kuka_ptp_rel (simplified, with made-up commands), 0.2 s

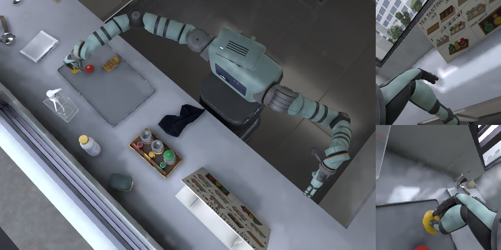R joints 77 89 -74 62 91 -70 79, 567 -658 66, 1 0 -100, 52 -85 1, 7, tips 13 31 103, 18 50 104, 4 52 105. L joints -35 57 80 124 117 -109 48, 253 562 145, 0 0 -100, -94 -34 0, 81, tips 13 10 103, 18 -89 104, 3 -89 105. Torso joints 171. Base. Camera 781 306 1479, -26 -22 -94, -68 73 2

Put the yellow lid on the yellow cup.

R: PTP_REL {A1 1.11, A2 2.50, A3 0.39, A4 11.30, A5 -1.95, A6 -4.37, A7 8.67}
R: GRIP(0.2)
R: SET_thumb({thumb_x 0.1, thumb_y 2.3, thumb_z -0.8})
R: SET_index({index_x 0.2, index_y -1.5, index_z -0.4})
R: SET_middle({middle_x -0.1, middle_y -1.4, middle_z -0.5})
L: PTP_REL {A1 0.00, A2 0.05, A3 -0.03, A4 0.00, A5 -0.02, A6 0.01, A7 0.05}
